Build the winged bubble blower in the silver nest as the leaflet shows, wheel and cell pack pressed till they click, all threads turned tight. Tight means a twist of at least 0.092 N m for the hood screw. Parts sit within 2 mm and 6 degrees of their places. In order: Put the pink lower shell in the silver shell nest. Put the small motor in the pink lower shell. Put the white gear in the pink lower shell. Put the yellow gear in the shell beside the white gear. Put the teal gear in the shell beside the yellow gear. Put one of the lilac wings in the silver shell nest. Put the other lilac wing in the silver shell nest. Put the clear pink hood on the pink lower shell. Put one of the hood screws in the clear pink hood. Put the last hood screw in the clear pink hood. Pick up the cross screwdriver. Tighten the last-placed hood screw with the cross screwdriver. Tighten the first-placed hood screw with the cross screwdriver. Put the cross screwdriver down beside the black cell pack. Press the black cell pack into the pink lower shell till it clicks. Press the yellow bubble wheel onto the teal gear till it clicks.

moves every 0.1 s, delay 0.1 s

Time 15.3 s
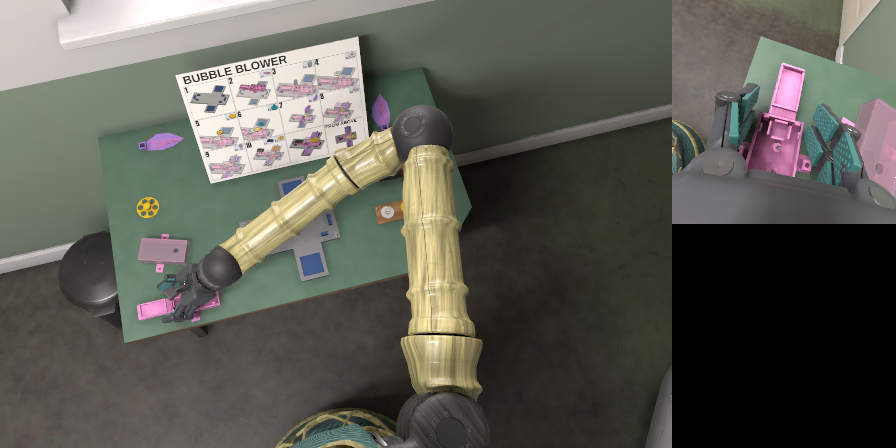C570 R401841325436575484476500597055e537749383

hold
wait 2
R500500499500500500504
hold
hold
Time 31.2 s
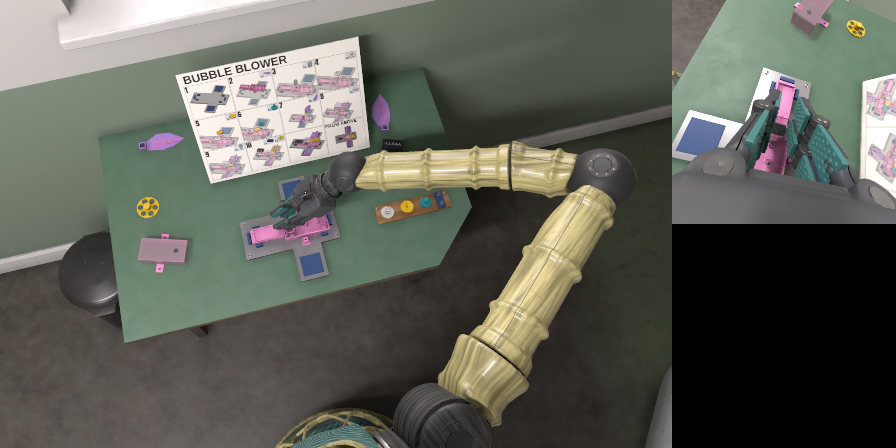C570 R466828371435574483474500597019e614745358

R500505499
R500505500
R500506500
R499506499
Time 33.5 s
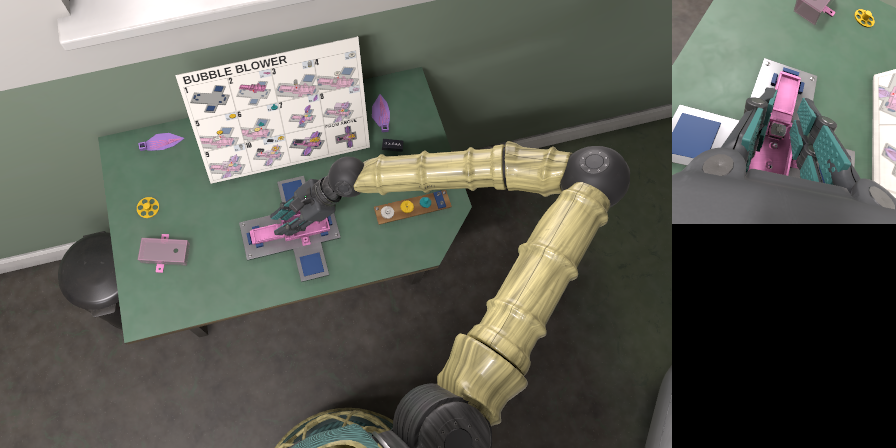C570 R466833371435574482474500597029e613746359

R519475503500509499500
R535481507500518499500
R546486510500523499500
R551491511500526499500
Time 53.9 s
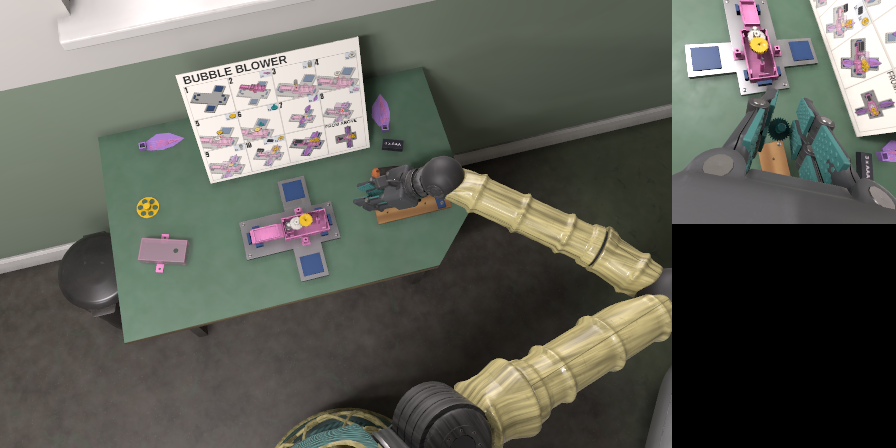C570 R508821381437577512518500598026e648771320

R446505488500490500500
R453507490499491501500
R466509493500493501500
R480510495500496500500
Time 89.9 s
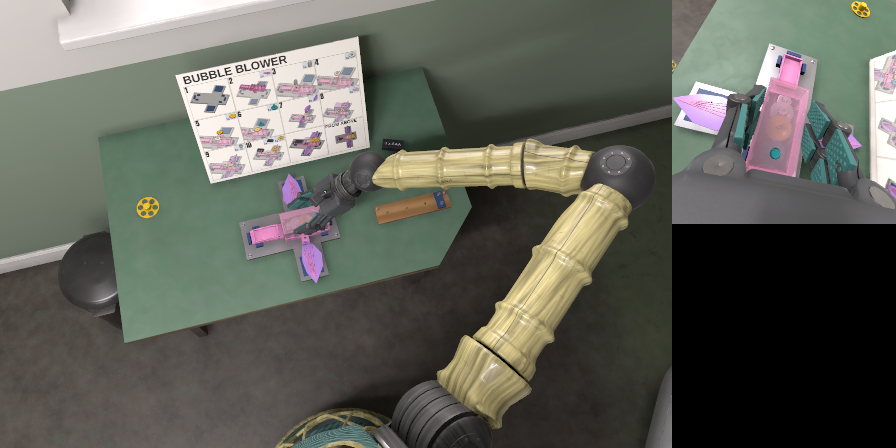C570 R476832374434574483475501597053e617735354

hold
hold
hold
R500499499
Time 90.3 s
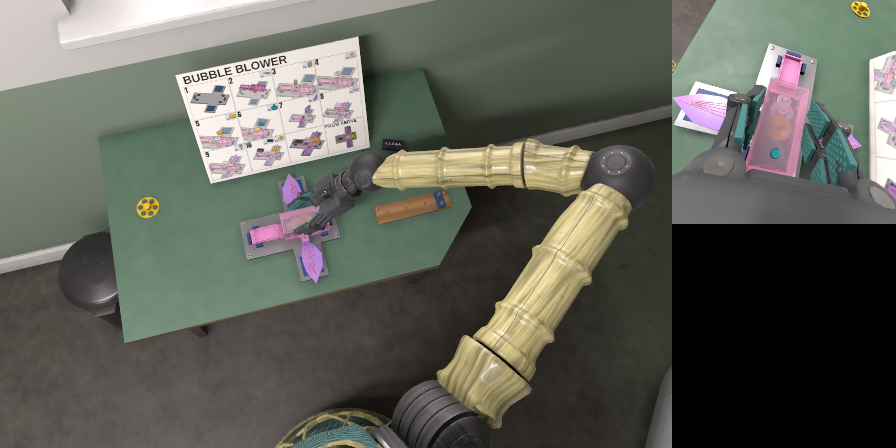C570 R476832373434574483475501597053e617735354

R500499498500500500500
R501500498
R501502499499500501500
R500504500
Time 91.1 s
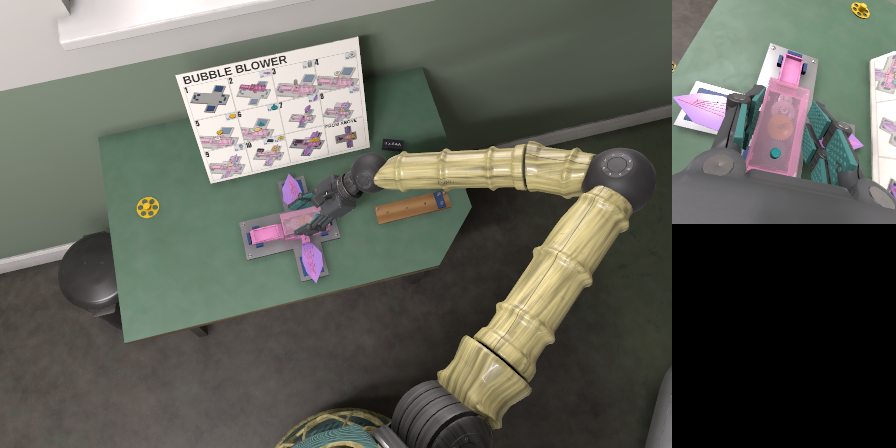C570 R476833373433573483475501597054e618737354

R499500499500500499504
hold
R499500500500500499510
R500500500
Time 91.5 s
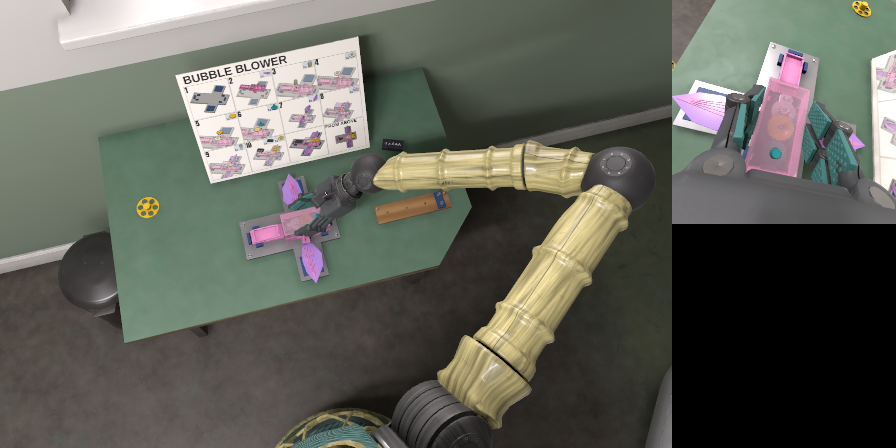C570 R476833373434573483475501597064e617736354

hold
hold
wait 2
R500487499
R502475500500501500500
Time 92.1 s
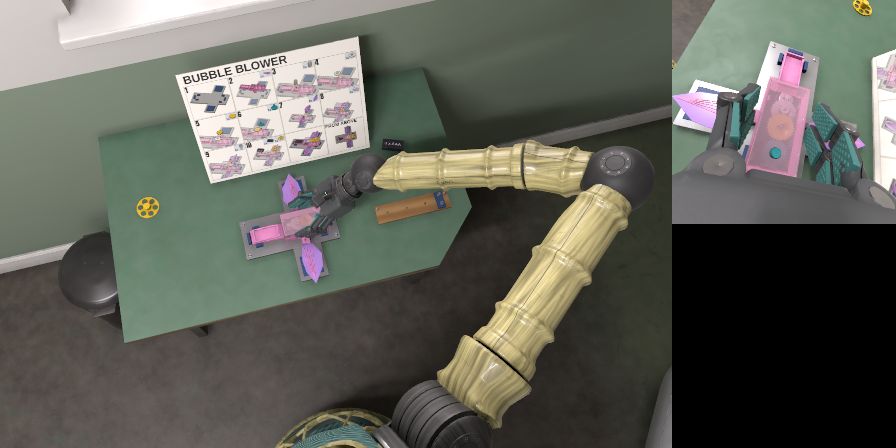C570 R476833373434573483475501597065e618736353

R511473501500506498500e526516481
R520476501500511496500e537541472
R527481503501515495490e541558466
R530489504501516494500e535564466
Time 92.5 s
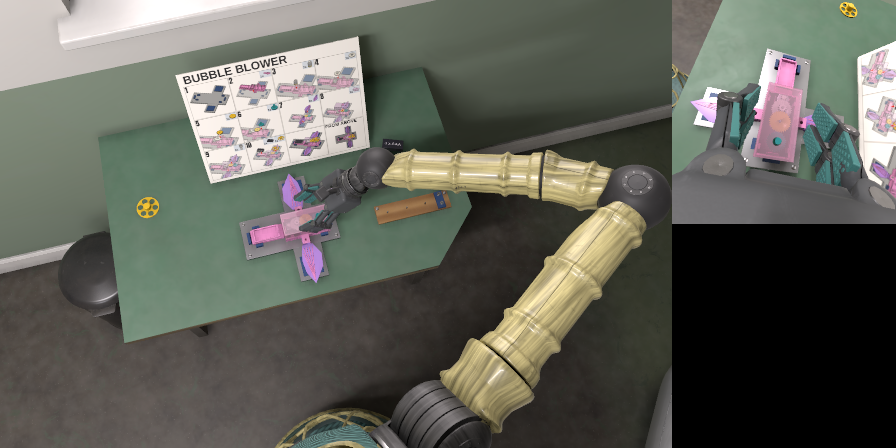C570 R483821374436576490486501599065e633751342

R531494504500517493500e528557467
R535496505500520492500e524544467
R544496506499524491500e520540465
R551497509498528490500
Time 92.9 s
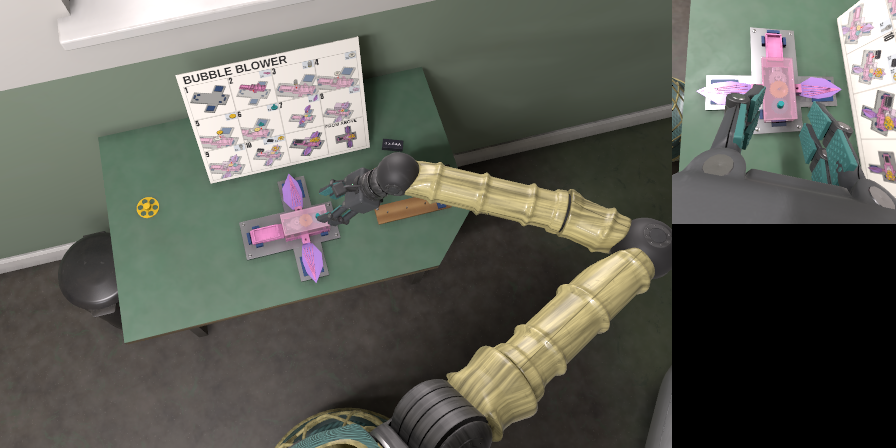C570 R498819376444582507515501599055e644774326

R553498512497529489500
R553500513495529489500
R552502515494529490500
R553503517494529490500
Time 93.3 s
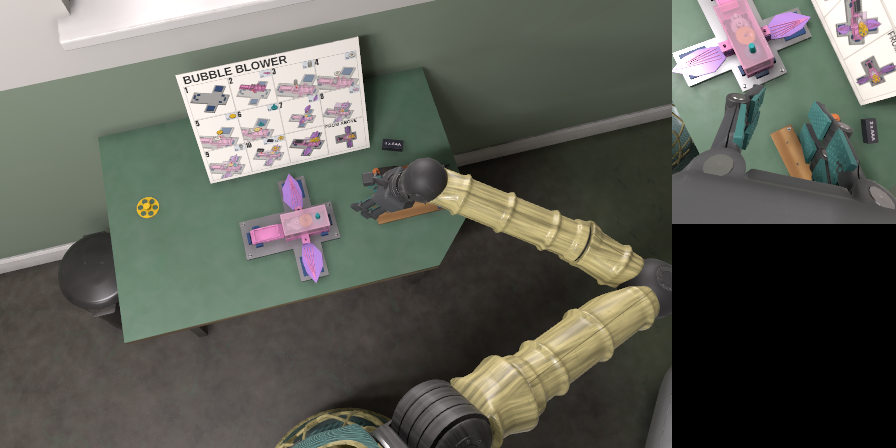C570 R521818381463590522554502584055e649786314

R552505520493529490500
R551507522492529491500
R551508523491528493500
R548512522491527494500
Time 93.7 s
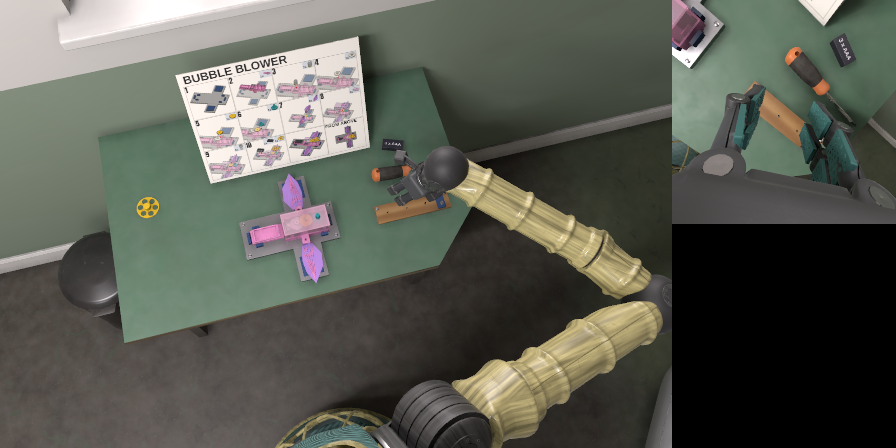C570 R543820390484596523584501553055e650788310

R540518518492523495500
R529523513495517496500
R516523507497509498500
R505518502499503499500e500503498
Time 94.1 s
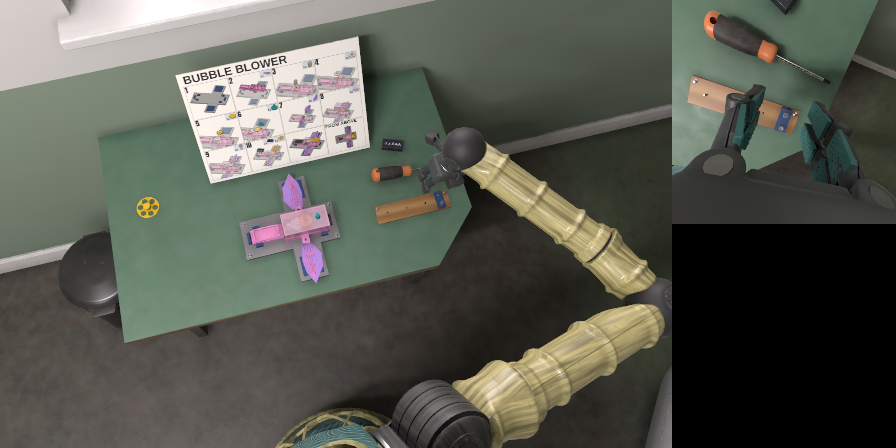C570 R558829397495598516597501526055e651787309

R500509499
hold
hold
hold
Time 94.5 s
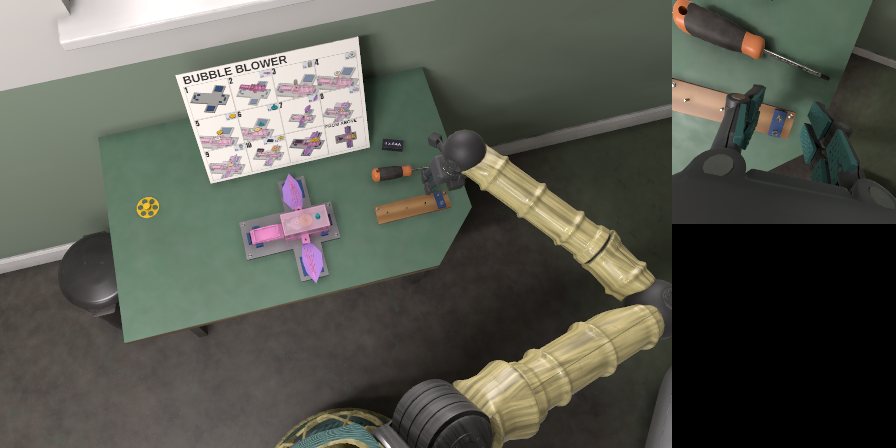C570 R559832397495599516597501525055e651788308

hold
R499499500
hold
hold
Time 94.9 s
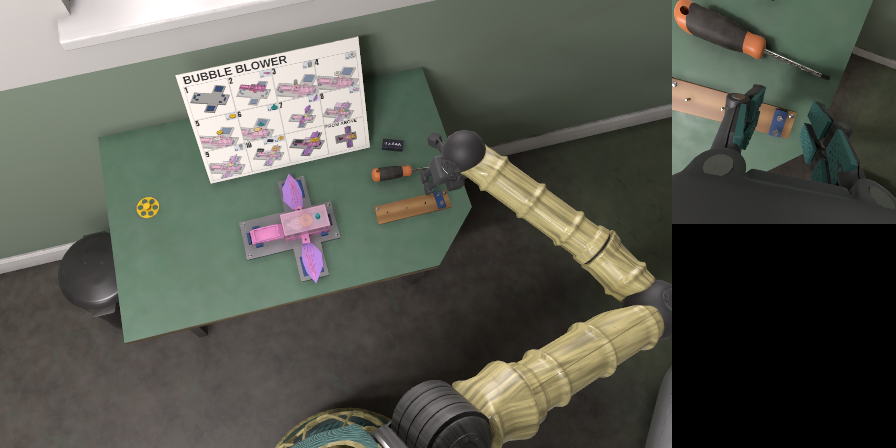C570 R559832397495599516597501525055e651788309

hold
R499509499500500500466
R499518499
R499519500
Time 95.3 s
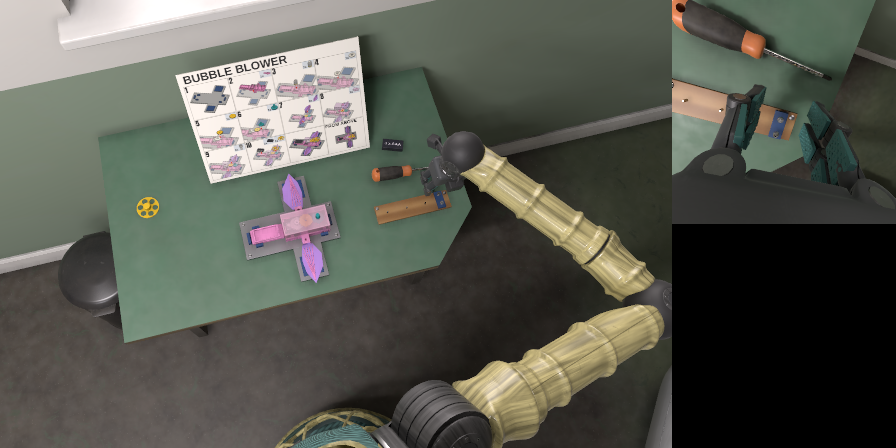C570 R559836397495599516597501525036e651788308

R500513500
R500507499
hold
hold
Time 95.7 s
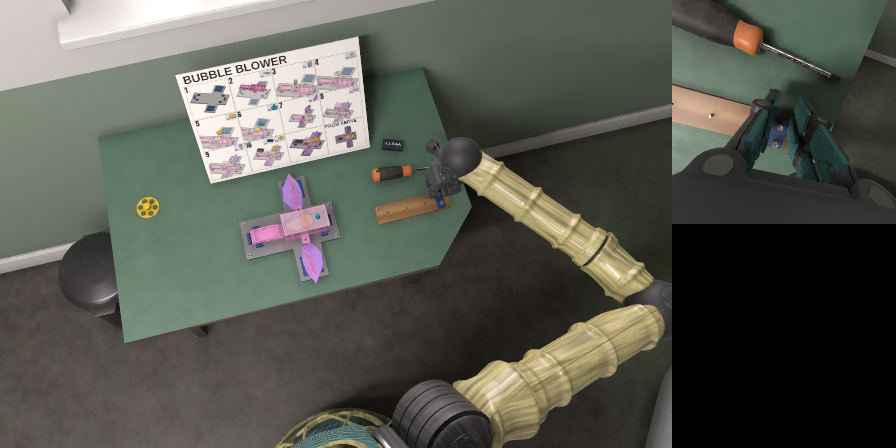C570 R559840397495599516597501525021e651788308

R499499500501500500485
hold
hold
hold
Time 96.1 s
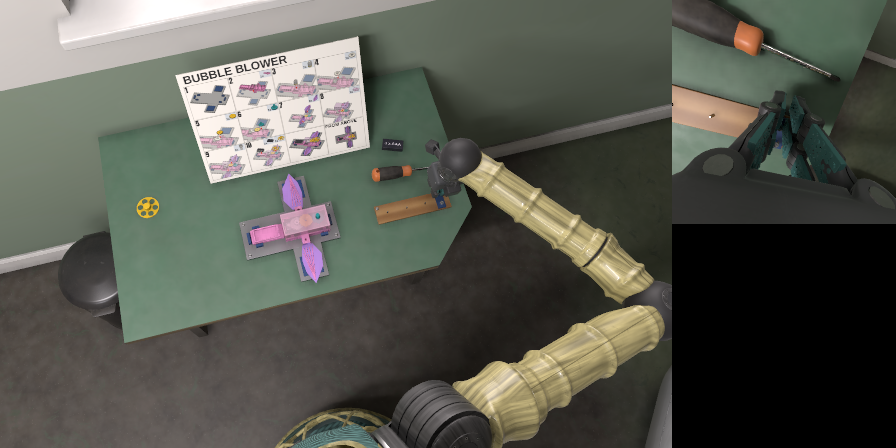C570 R559840397495599517597501525008e651788308

hold
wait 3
R500487500
R499474500
R498467499
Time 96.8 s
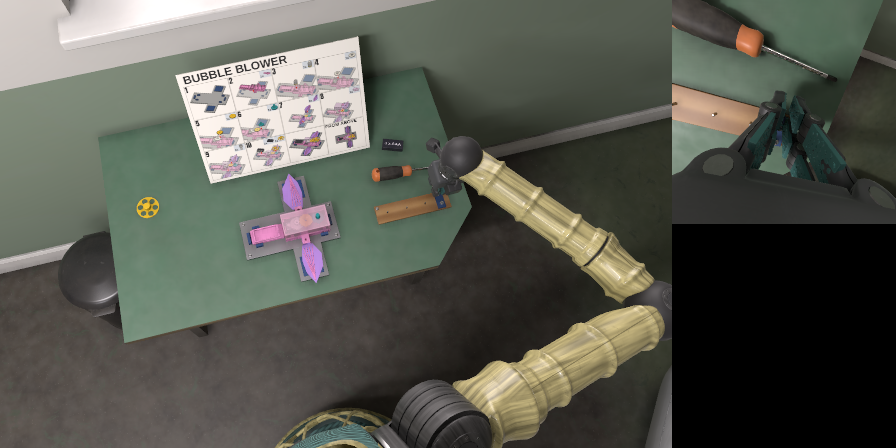C570 R559835398495598517597501525008e651788308

R495465499
R482467497
R467473495
R453481494
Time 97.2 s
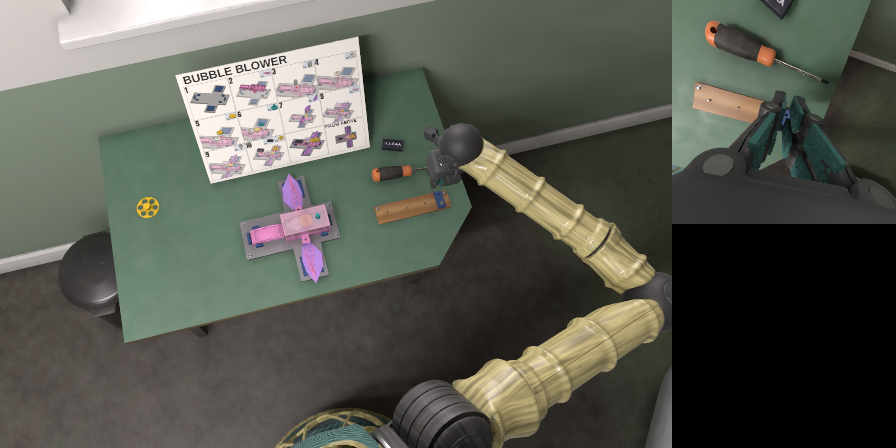C570 R551821396495598517597501525008e649783315

R444488493
R440492492
R439495491
R440496491
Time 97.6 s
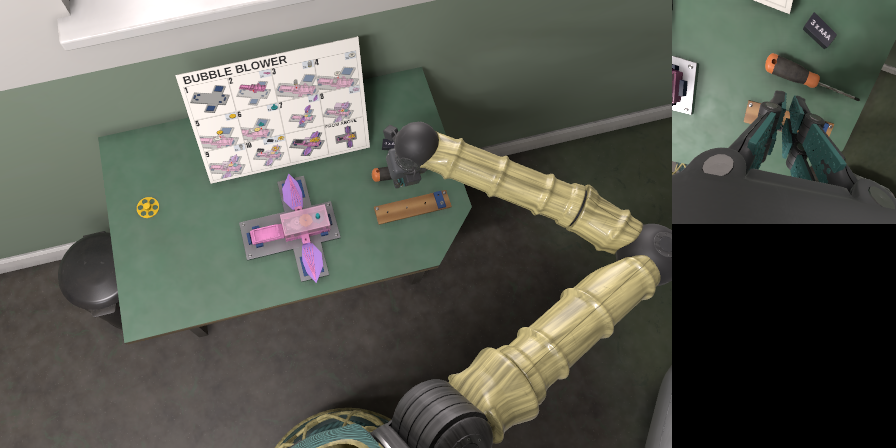C570 R527818393496599517597500525008e639761335

R441498492
R442500493
R441502493
R441504492
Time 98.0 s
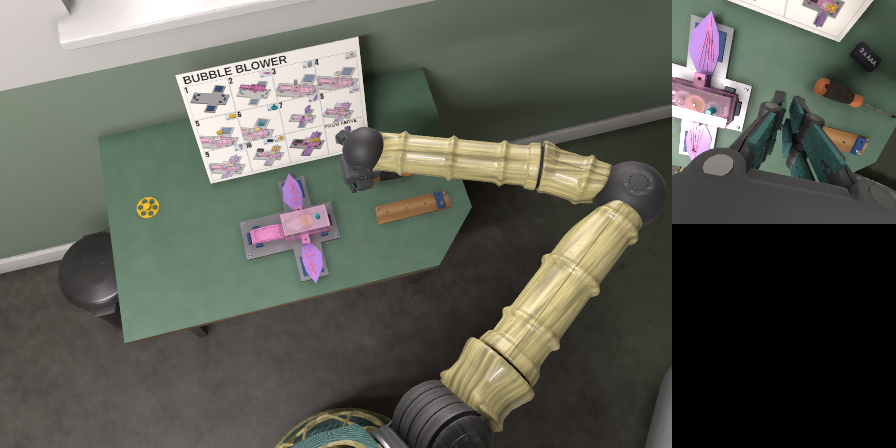C570 R502818390497599516597499525008e618736353

R440506491
R441508492500500501500e438472530
R445510493e441481525
R461517495e456492518
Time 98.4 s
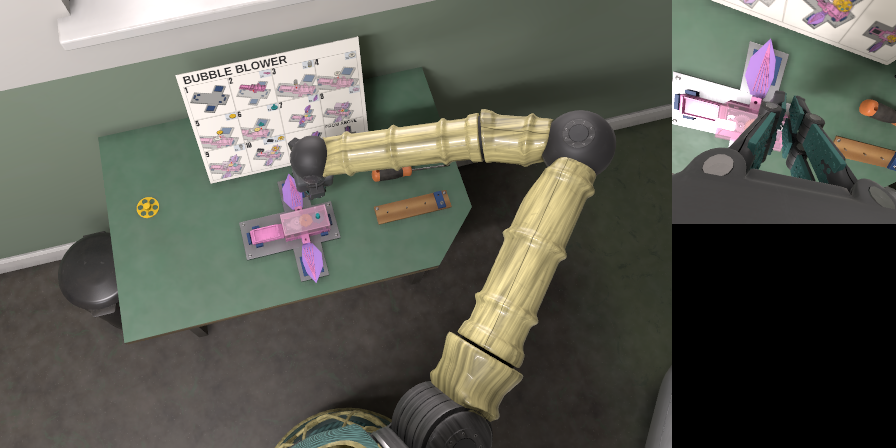C570 R477822387497599516597499524008e591722367

R480524497
R494526499
R499523500
R500514500
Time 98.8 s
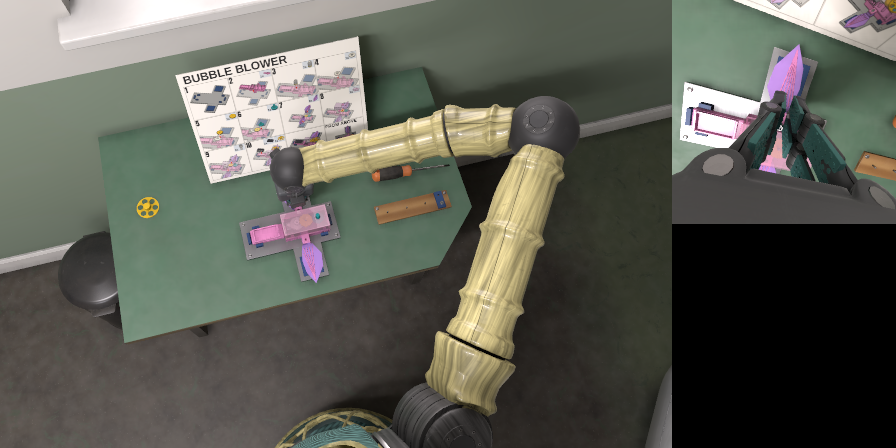C570 R472832386497599516597499524008e582724371

hold
hold
R500499500
hold
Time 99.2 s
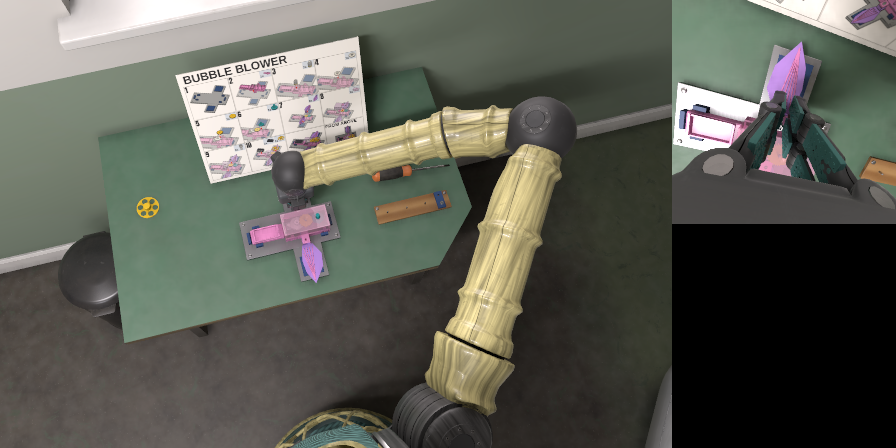C570 R472833386496599516597500525008e582724371

hold
hold
R500500500
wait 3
R500500500
R500502500
R500505499
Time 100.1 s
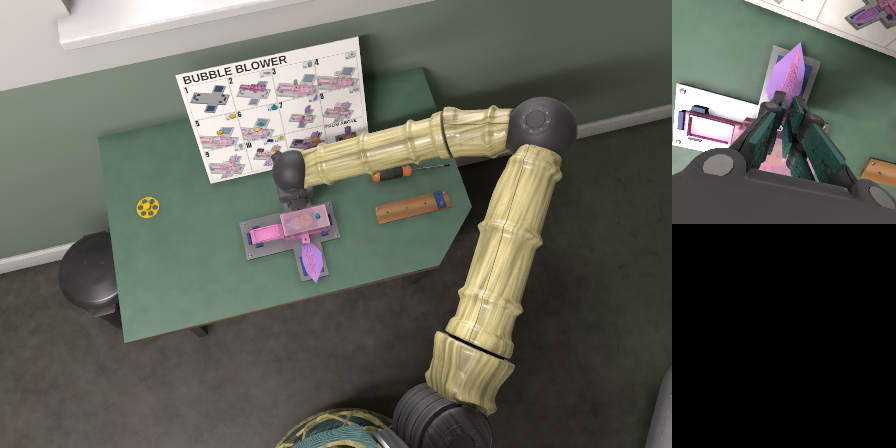C570 R472834387496599516597500524008e582724371

R500506499
R500505500
R500504500
R500499499
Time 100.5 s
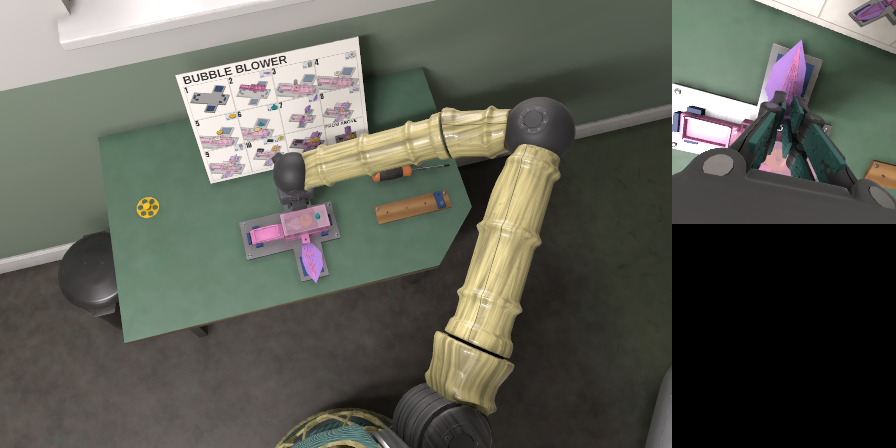C570 R472835386496599516597500524008e582725371

hold
R500500500
hold
hold
hold
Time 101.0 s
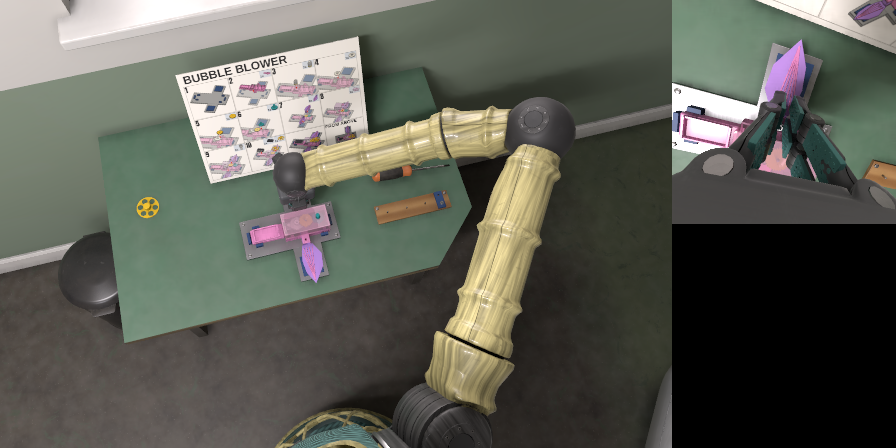C570 R472835386496599516597500524008e582725371

hold
hold
R499500500
R499502500
R499504500
R500500500
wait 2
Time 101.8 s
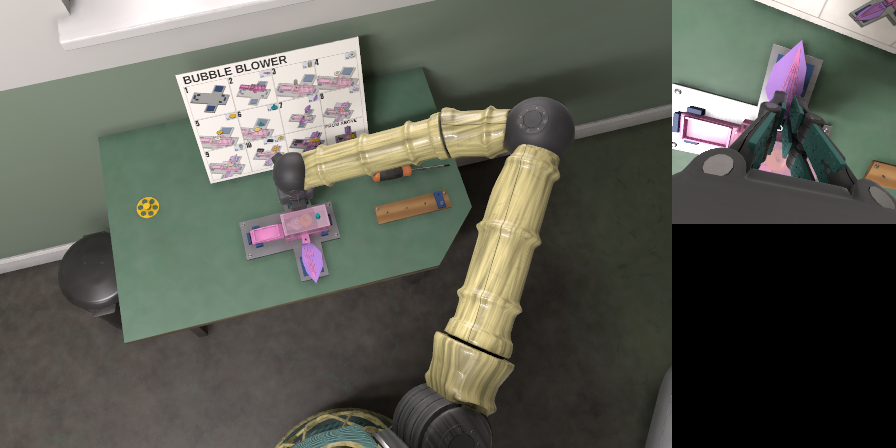C570 R472835387496599516597500524008e582725371

hold
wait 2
R499500499
hold
hold
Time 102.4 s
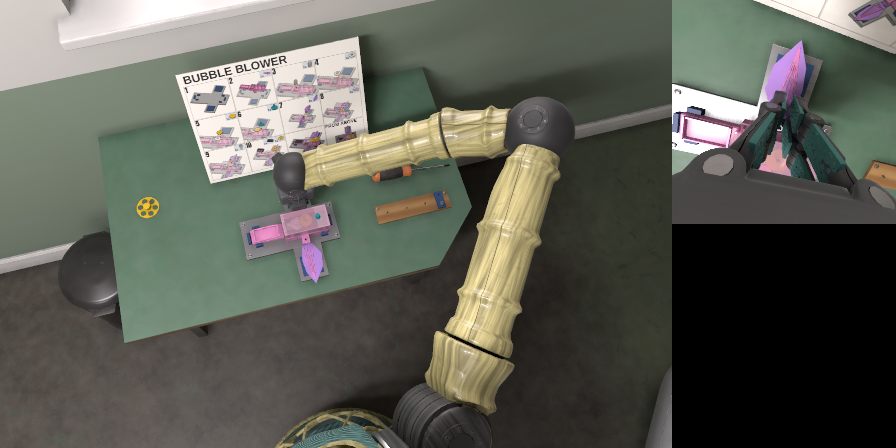C570 R472835386496599516597500524008e582725371

R500501499
R500503499
hold
R500500500
hold
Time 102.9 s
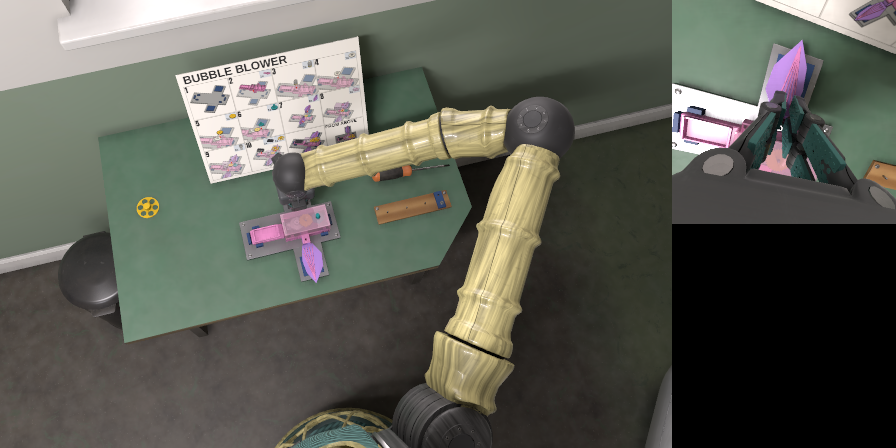C570 R472835386496599516597500525008e582725371

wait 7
R500500499
hold
hold
R500501499
hold
R499501499
R499501500
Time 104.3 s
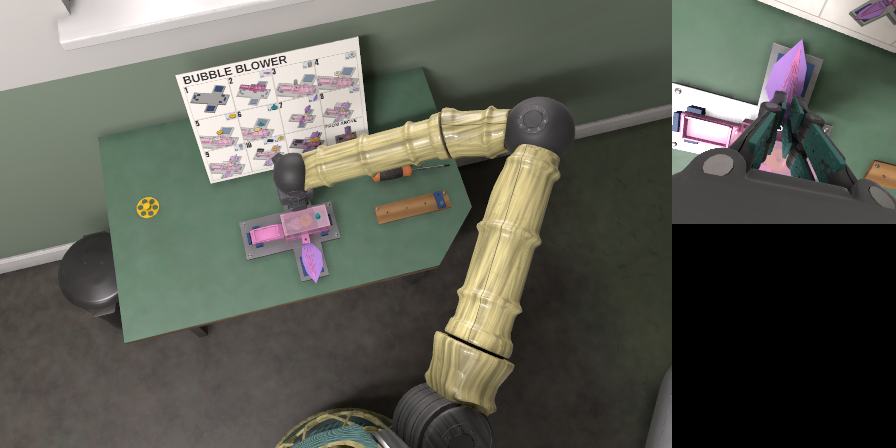C570 R472835386496599516597500524008e582725371

hold
R500501500
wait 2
R500499500
R500497500
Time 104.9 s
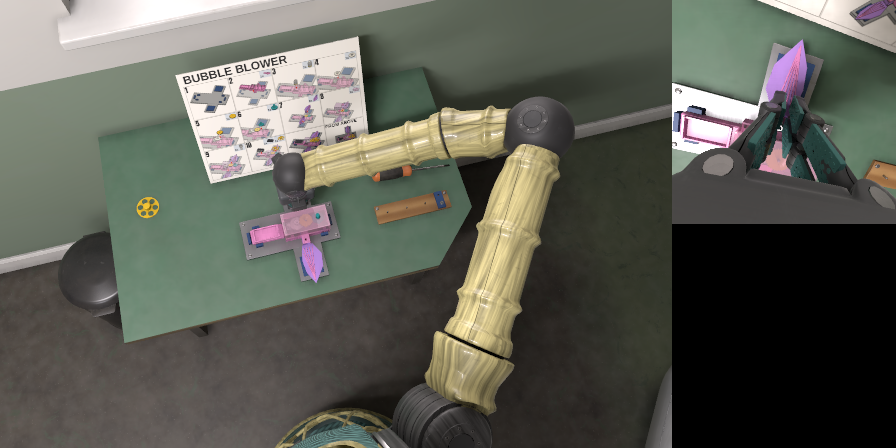C570 R472835386496599516597500524008e582725371

hold
hold
hold
hold
R500498500
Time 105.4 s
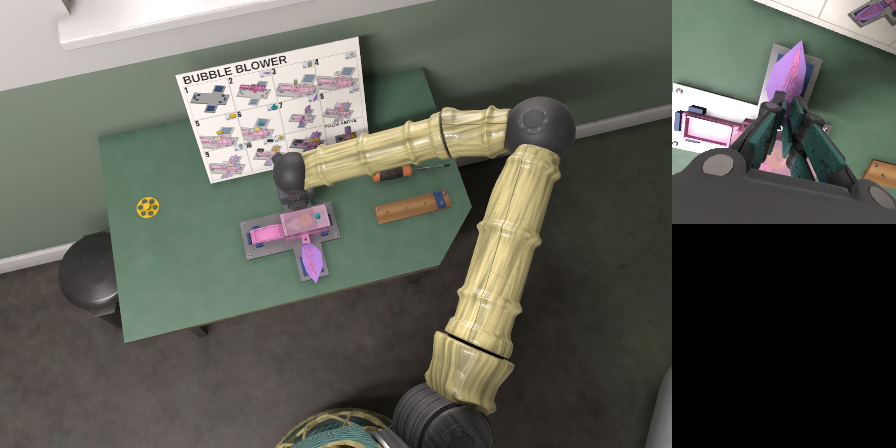C570 R472835386496599516597500525008e582725371

hold
R500498499
R500499498
R500501498
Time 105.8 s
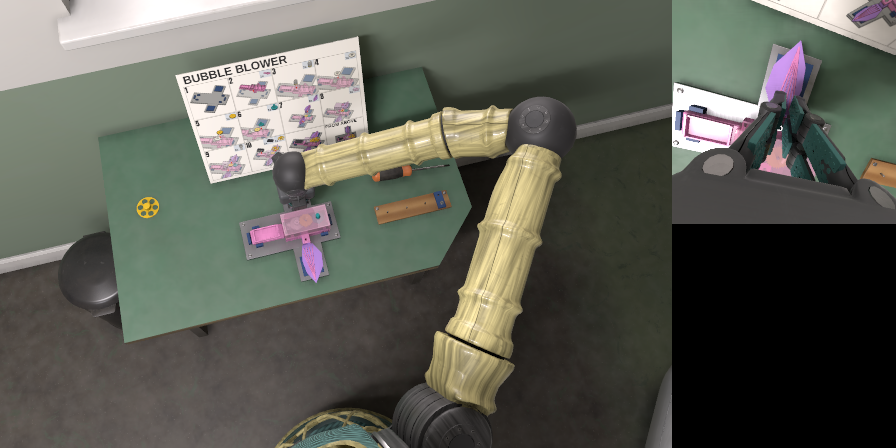C570 R472834386496599516597500525008e582724371

R500503499
R500504500
R500504500
hold
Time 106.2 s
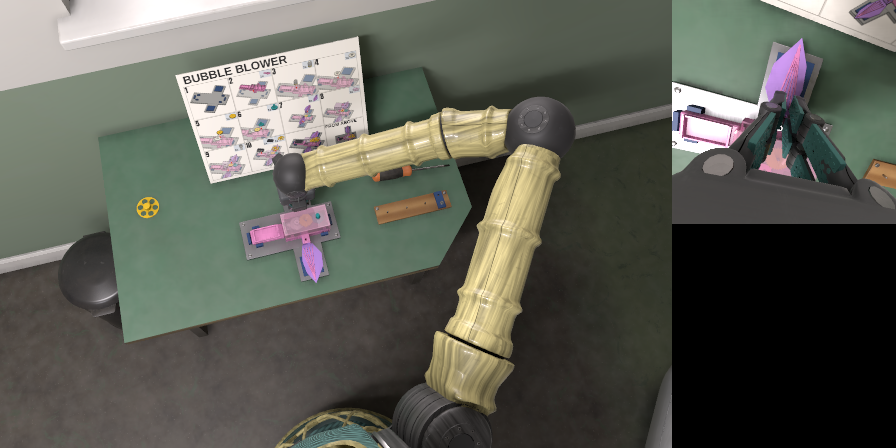C570 R472835386496599516597500525008e582725371

R500499499
hold
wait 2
R499500500
hold
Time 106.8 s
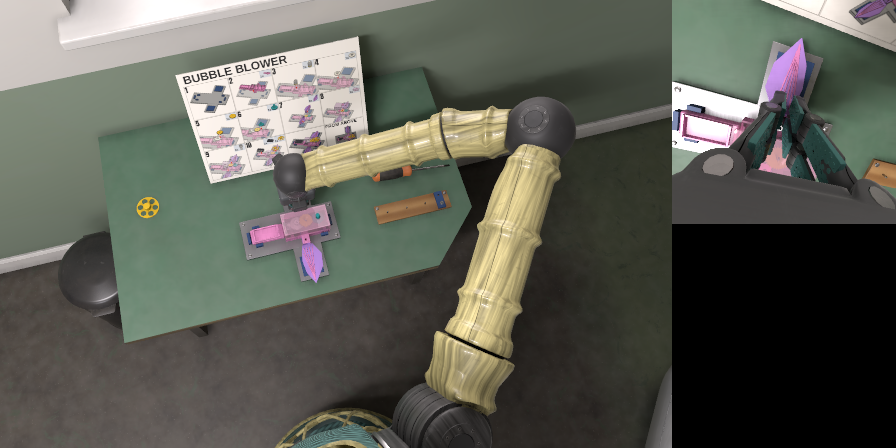C570 R472835386496599516597500525008e582725371

hold
R500498499
hold
R499499500
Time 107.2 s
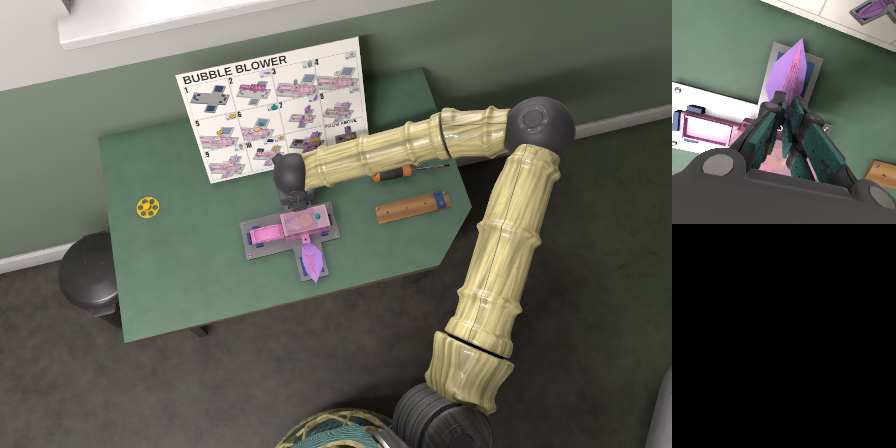C570 R472835386496599516597500524008e582725371

R499500501
R499502501
R500503500
R500504499
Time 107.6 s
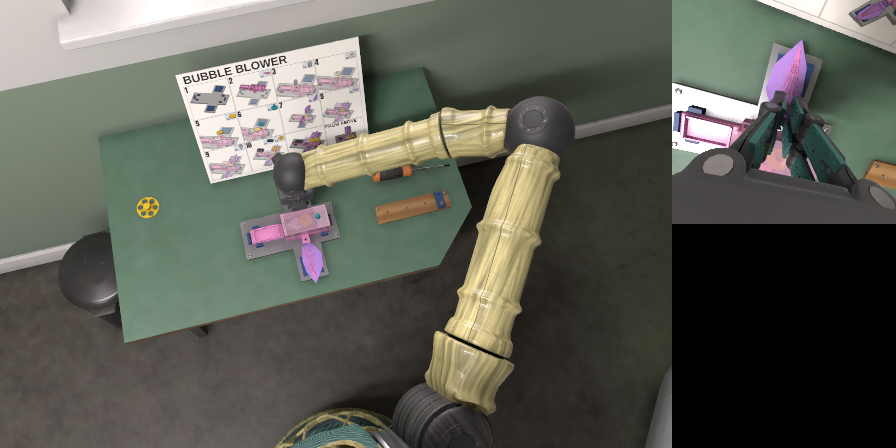C570 R472835386496599516597500524008e582725371

R500500499
hold
hold
hold
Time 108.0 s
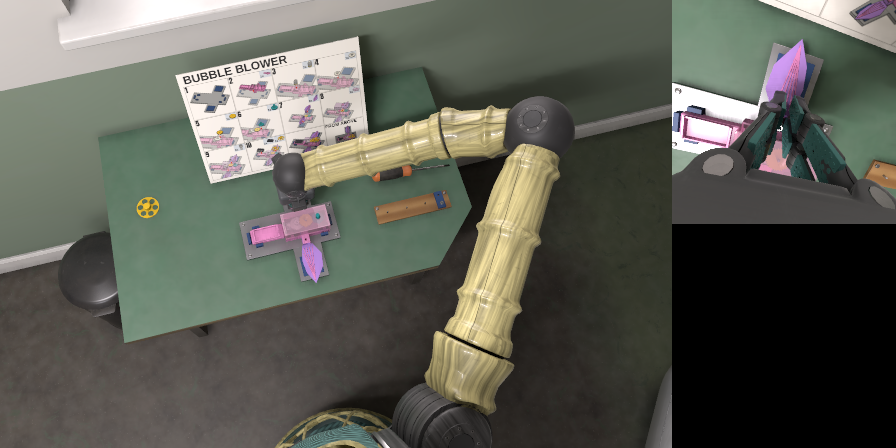C570 R472835386496599516597500525008e582725371

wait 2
R500499500
R499499500
R498499499
R498499499
R498499499
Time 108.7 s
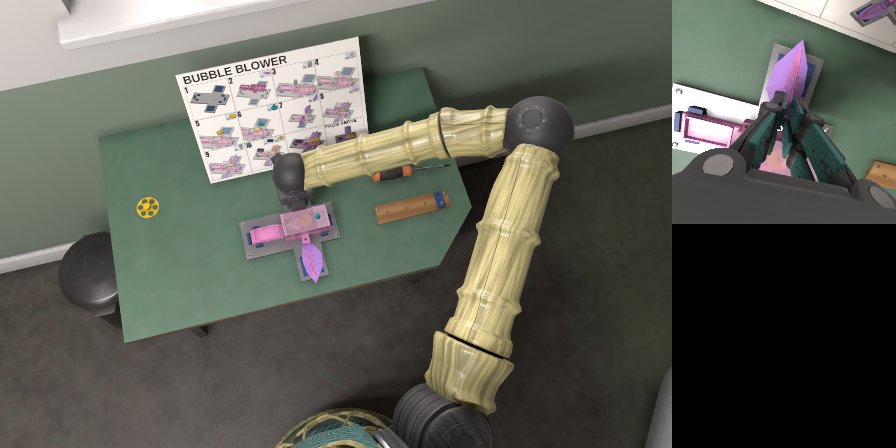C570 R472835386496599516597500524008e581724371

hold
hold
hold
R502499500
R503499500
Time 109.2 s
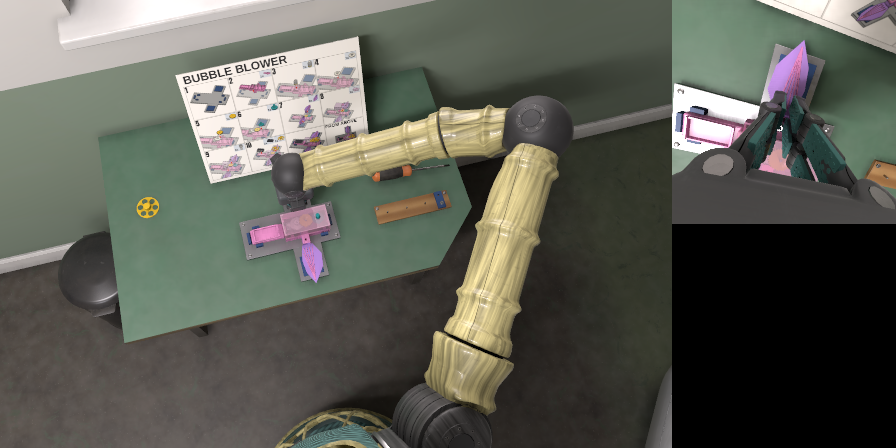C570 R472835386496599516597500524008e581724371

hold
hold
R500501499
hold
